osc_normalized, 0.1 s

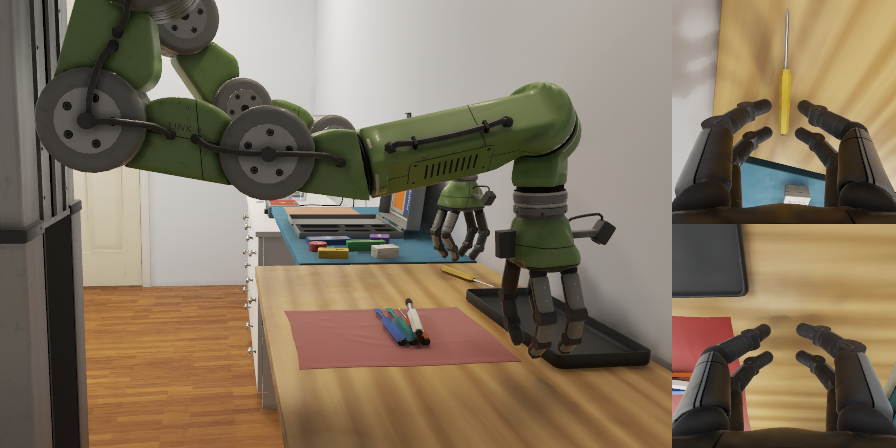R 529 -210 65, 8 0 -100, 1 -100 0, 28, tips 18 -22 147, 18 22 147, -18 22 147, -18 -22 147. L 633 336 54, 0 0 -100, -95 -31 0, 28, tips 18 22 146, 18 -22 146, -18 -22 146, -18 22 146. Base. Camera 162 -875 312, 17 97 -16, 99 -17 3

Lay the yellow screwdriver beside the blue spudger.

[0.000, 0.000, 0.000, 0.000, 0.000, 0.000, 0.55, 0.000, 0.000, 0.000, 0.000, 0.000, 0.000, 0.000, 0.000, 0.000, 0.000, 0.000, 0.000, 0.000, -0.005, -0.060, 0.000, 0.000, 0.000, 0.55, 0.000, 0.000, 0.000, 0.000, 0.000, 0.000, 0.000, 0.000, 0.000, 0.000, 0.000, 0.000, 0.000, 0.000, 0.000]
